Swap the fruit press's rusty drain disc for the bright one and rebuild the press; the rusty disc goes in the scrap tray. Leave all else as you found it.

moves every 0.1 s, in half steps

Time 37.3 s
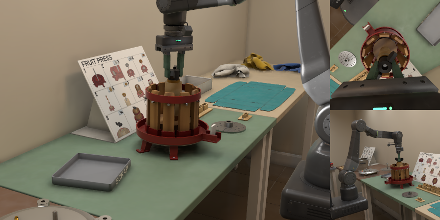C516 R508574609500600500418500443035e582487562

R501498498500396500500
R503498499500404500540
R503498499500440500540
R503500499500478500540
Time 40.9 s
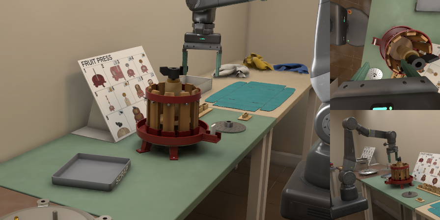C516 R530572607500600500401500515090e601482556

R484498543500528500500
R467498537500530500500
R451500523501530498500
R442500507501528498500
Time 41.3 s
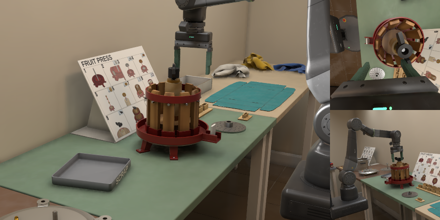C516 R522572614501600500407501536090e593484561

R437500486500528500500
R439498467501528503500
R452498451502528501500
R465496438500528500500
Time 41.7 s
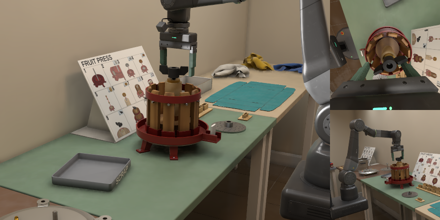C516 R510572606501600500416501555090e586486561

R484498433499528502500
R501498432499528502500
R522496440500528500500
R535496451500528500500
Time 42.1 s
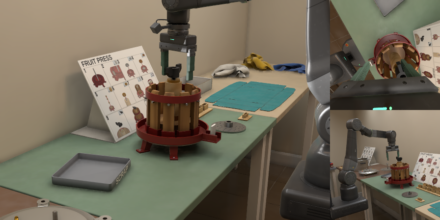C516 R511571593501600500430500572090e589484556

R546498468499528502500
R550498486499528502500
R548498509498528499500
R540498525498528499500
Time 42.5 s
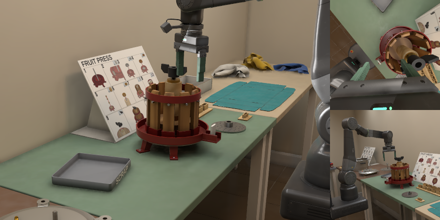C516 R521571592500600500447500585090e598482553

R524498540500528500500
R508498550500530500500
R485498552501530498500
R468498548501528498500
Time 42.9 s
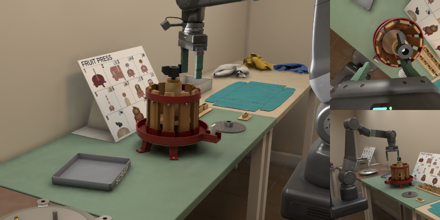C516 R520571602500600500466501594090e596483556

R452498540502528501500
R439498527502528501500
R434498506500528500500
R432500488500528500500
